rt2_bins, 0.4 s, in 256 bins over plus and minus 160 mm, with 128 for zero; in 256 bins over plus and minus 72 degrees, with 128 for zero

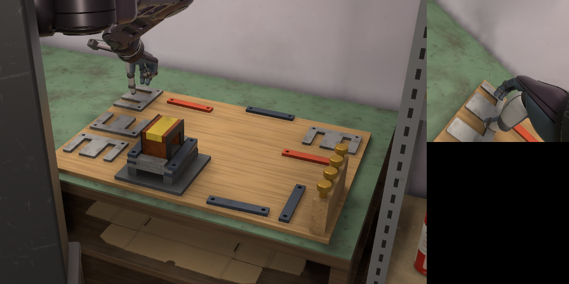R 622 -263 52, 0 0 -100, 84 -54 0, 46, tips 13 10 105, 20 68 106, 6 69 105, -8 34 55, -18 33 50. Base. Camera -756 -202 700, 85 -15 -51, -17 -98 1

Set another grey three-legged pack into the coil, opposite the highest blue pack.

0 126 128 108 128 128 128 110 128 128 128 128 128 128 128 128 128 128 128 128 128 128 128 128 128 128
